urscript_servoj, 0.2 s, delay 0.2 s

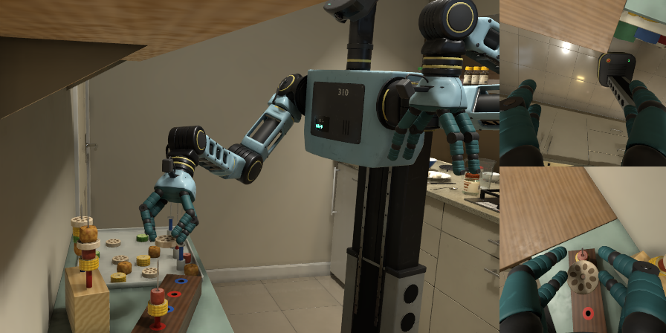R joints 40 -3 -34 79 29 -74 78, 593 70 231, 41 49 -77, 76 -65 0, 38, tips 19 -27 131, 19 27 131, -19 29 131, -19 -28 131. L joints 86 110 -56 125 -70 113 -70, 272 434 427, 0 0 -100, 0 -100 0, 112, tips 19 66 131, 19 -66 131, -19 -66 131, -19 66 131. Torso joints 873. Base. Camera 937 972 548, -50 -85 -18, -86 50 4
servoj([0.6916, -0.0534, -0.5873, 1.3747, 0.5010, -1.2939, 1.3554]) # right
rq_move(168) # right
set_thumb([0.019, -0.027, 0.131]) # right
set_index([0.019, 0.027, 0.131]) # right
set_middle([-0.019, 0.029, 0.131]) # right
set_ring([-0.019, -0.028, 0.131]) # right
servoj([1.5007, 1.9176, -0.9858, 2.1903, -1.2303, 1.9698, -1.2218]) # left
rq_move(0) # left
set_thumb([0.019, 0.066, 0.131]) # left
set_index([0.019, -0.066, 0.131]) # left
set_middle([-0.019, -0.066, 0.131]) # left
set_ring([-0.019, 0.066, 0.131]) # left
set_torso([0.873])
set_base([0.000, 0.000, 0.0000])

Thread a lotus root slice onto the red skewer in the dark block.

servoj([0.7552, -0.1113, -0.5907, 1.2424, 0.4955, -1.2457, 1.3424]) # right
rq_move(167) # right
set_index([0.019, 0.028, 0.131]) # right
set_middle([-0.019, 0.018, 0.129]) # right
set_ring([-0.019, -0.019, 0.129]) # right
servoj([1.4997, 1.9175, -0.9874, 2.1876, -1.2318, 1.9688, -1.2248]) # left
set_base([0.000, 0.000, 0.0003])
